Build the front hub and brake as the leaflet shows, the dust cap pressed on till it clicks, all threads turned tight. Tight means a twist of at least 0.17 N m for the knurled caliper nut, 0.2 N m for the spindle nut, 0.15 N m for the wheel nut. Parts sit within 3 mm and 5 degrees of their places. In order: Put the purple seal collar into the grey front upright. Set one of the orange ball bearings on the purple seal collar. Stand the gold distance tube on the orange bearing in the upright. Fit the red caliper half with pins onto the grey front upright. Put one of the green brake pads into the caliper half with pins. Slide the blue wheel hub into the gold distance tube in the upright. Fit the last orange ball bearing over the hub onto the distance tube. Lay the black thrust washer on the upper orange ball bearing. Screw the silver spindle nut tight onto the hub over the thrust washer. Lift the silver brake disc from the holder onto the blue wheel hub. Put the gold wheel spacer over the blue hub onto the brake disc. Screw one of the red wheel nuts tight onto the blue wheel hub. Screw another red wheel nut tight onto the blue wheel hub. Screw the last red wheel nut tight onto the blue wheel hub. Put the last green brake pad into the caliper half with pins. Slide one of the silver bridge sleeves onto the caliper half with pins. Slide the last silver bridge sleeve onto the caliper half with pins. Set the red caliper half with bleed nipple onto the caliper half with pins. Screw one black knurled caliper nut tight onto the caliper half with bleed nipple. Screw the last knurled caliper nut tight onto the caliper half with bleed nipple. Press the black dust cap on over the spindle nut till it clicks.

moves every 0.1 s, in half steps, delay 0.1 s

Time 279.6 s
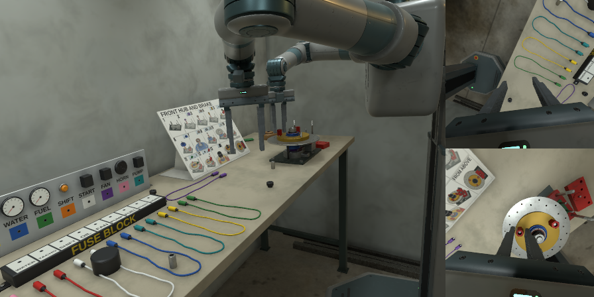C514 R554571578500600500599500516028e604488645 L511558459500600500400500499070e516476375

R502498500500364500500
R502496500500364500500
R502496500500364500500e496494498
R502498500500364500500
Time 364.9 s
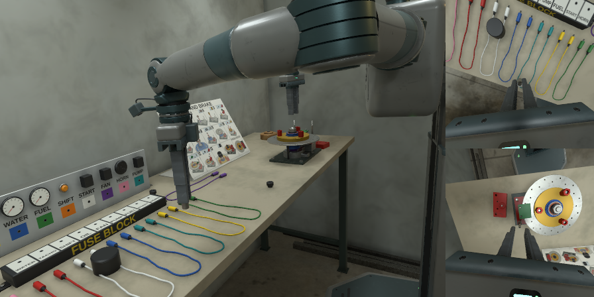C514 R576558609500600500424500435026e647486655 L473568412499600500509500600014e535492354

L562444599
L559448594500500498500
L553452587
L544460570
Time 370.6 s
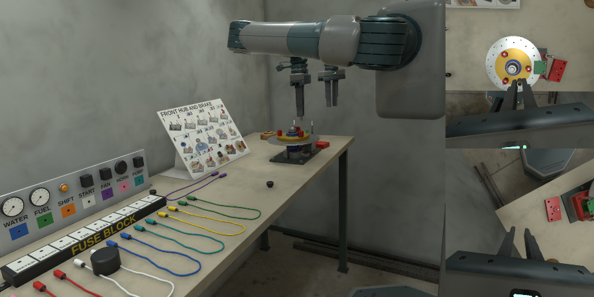C514 R632558644500600500406500465026e715487623 L579556580500600499544501590014e520477517

L576504582
L562508564
L543510544
L521508523
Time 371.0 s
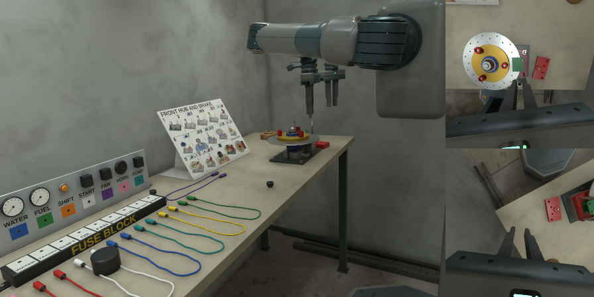C514 R632558644500600500406500465026e715487623 L592557594500600499544501590014e536478529

hold
hold
hold
hold
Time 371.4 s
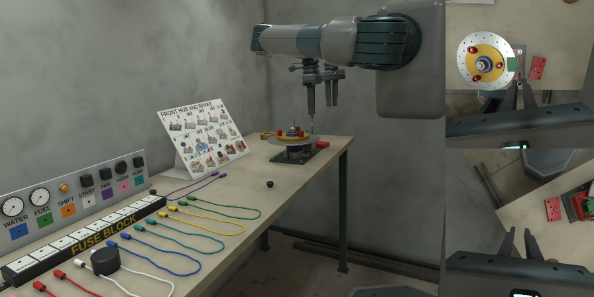C514 R632558644500600500406500465026e715487623 L594558596500600500544500590014e539480532

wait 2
R499498496
L499498494
hold
R501496496
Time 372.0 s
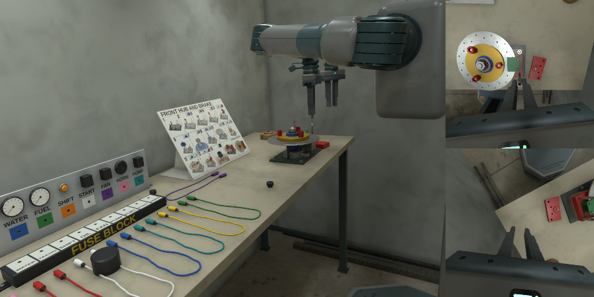C514 R632558644500600500406500465026e715487623 L594558596500600500544500590014e539480532

hold
hold
L500506498
L500516498
L500526498
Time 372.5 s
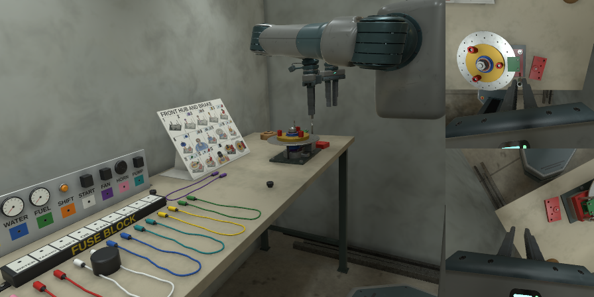C514 R632558643500600500406500465026e715487623 L594559596500600500544500590014e539480531

L500532498
L500544498
L500556498
L500564498502500500500
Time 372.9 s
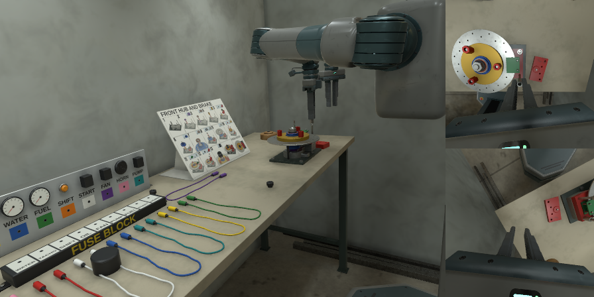C514 R632558643500600500406500465026e715487623 L594563596500600500544500590014e539483532

L500564498
L499554496
L498538498
L499520496
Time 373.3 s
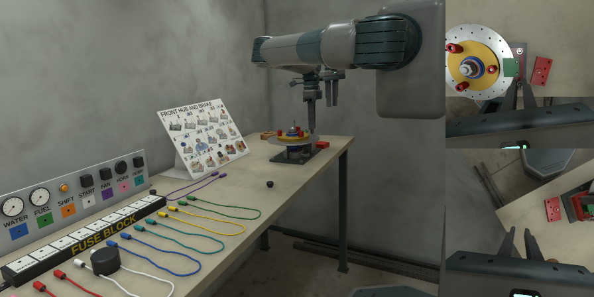C514 R632558643500600500406500465026e715487623 L594575596500600500544500590014e539490533

hold
hold
hold
L500498498500500500512
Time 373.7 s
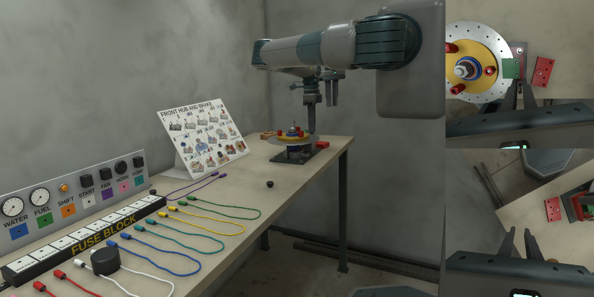C514 R632558643500600500406500465026e715487623 L594579596500600500544500590014e539492533

hold
hold
hold
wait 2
R490498487500512500540 L501478496
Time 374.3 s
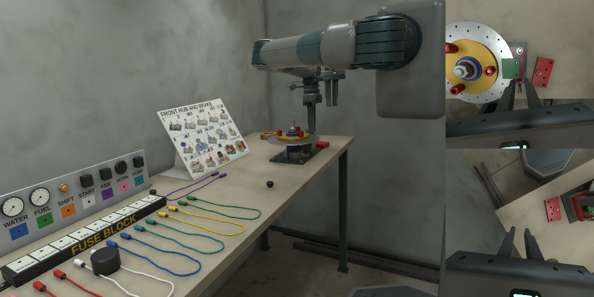C514 R632558643500600500406500465026e715487623 L594579596500600500544500590026e540492533

R477500475500524500540 L499456496
R461504459500542500540 L497424496
R448506449500556500540 L491404493
R437506440500568500540 L465408475
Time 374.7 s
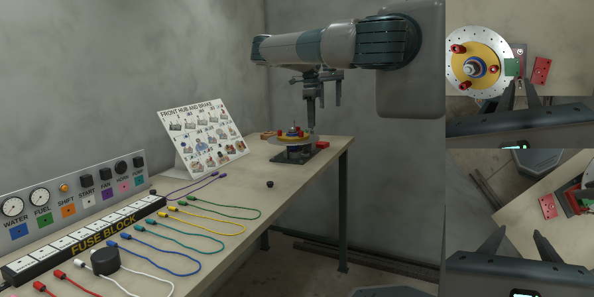C514 R628559639500600500402500482092e712487624 L593570596500600500544500590026e539488532

R434506435500574500520 L433430457
R430508431500578500500 L405460442
R428508430500578500500e431490517 L391480434
R430510431500578500500 L388492431
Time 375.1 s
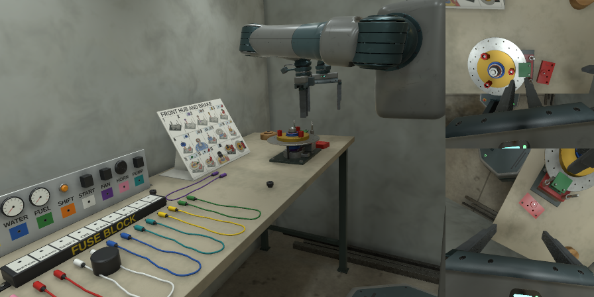C514 R616560628500600500404500527126e702487627 L582559589500600501544499590026e529480525

R434514433500576502500 L388496431
R445542443500564502500 L388496431e420494419
R459574457500548502500 L388496431
R477596473500528500500 L388496429
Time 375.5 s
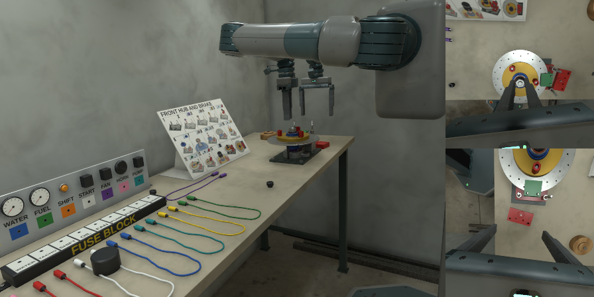C514 R605565617500600500424500565126e689486630 L561558577500600501544499590026e513479511

R490600487e473546507 L388496431
R497584496e483538504 L391496434
R500562498e490524503 L401496437
R502536498e492516501 L422500448
